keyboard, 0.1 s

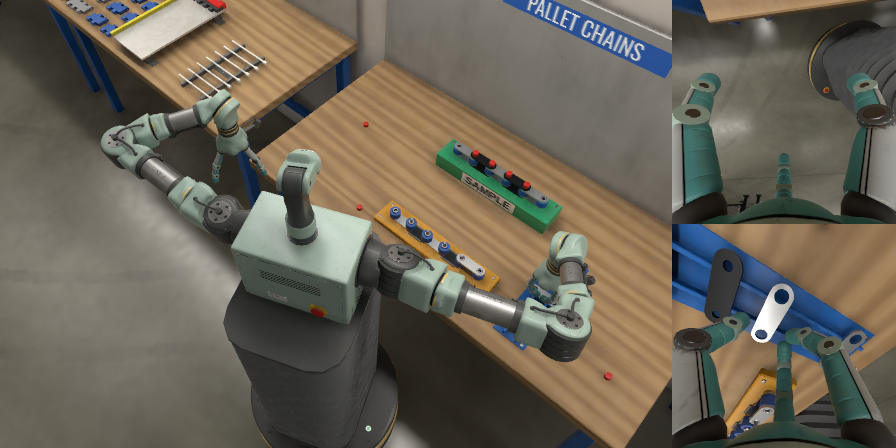R 516 1415 712, -1 100 0, -70 0 -71, 31, tips 0 -51 147, 9 5 147, -8 5 146. L -344 1284 1095, 0 100 0, 94 0 -35, 142, tips 0 82 147, 71 -41 147, -71 -41 147. Base. Camera 2294, -3 83 56, 100 4 0

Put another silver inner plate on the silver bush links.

R> d1
